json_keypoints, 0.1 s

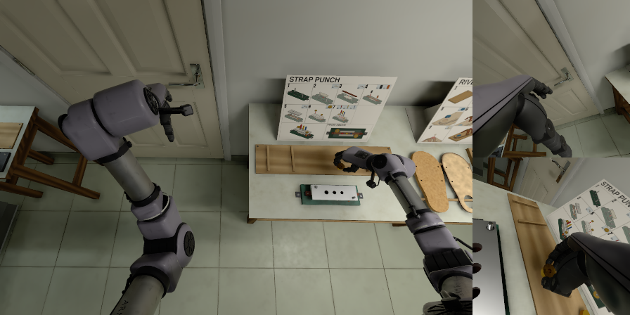R 392 -508 68, 0 -1 -100, 89 46 0, 21, tips 15 29 124, 22 66 125, 5 64 125, -11 40 58, -27 38 53. L 545 86 439, 0 1 -100, -100 1 0, 96, tips 15 12 123, 26 -105 124, 5 -106 125, -16 -106 122, -40 -102 103. Base. Camera 214 -13 918, 35 -9 -93, -24 -97 0
{"right": {"points": [392.0, -506.9, 188.4, 374.3, -517.3, 68.4, 410.7, -498.5, 68.3], "thumb": [15.0, 28.9, 124.1], "index": [22.2, 66.0, 125.4], "middle": [5.0, 63.7, 125.0], "ring": [-11.5, 40.2, 58.4], "little": [-27.3, 38.4, 53.3]}, "left": {"points": [544.7, 84.6, 558.6, 486.9, 86.0, 438.5, 602.9, 85.3, 438.6], "thumb": [15.0, 12.0, 123.1], "index": [25.9, -105.4, 124.4], "middle": [5.0, -106.2, 125.3], "ring": [-16.1, -106.3, 121.7], "little": [-39.7, -102.0, 103.2]}, "base": [0.0, 0.0, 0.000]}

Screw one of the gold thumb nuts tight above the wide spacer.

{"right": {"points": [375.7, -470.9, 202.3, 366.2, -478.5, 82.2, 386.8, -463.0, 82.4], "thumb": [17.0, 47.2, 118.5], "index": [21.2, 56.4, 122.3], "middle": [5.0, 55.1, 121.7], "ring": [-11.5, 41.1, 56.4], "little": [-27.2, 39.0, 52.0]}, "left": {"points": [544.7, 84.5, 558.5, 487.0, 86.0, 438.4, 602.9, 85.3, 438.6]}}
